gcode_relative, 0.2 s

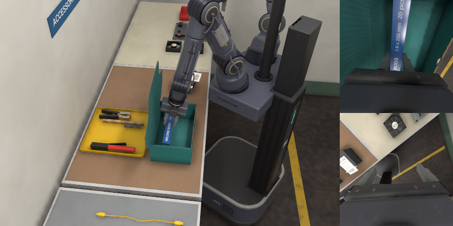R 390 -216 290, 0 0 -100, 0 -100 0, 110. L 164 481 107, 18 11 -98, -83 -52 -21, 31. Base. Camera -561 1369 1199, 47 -58 -67, -78 -63 0

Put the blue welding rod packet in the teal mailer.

T2 G91 G1 X3.6 Y1.9 Z-20.8 A0.0 B0.0 C0.0 S28.8
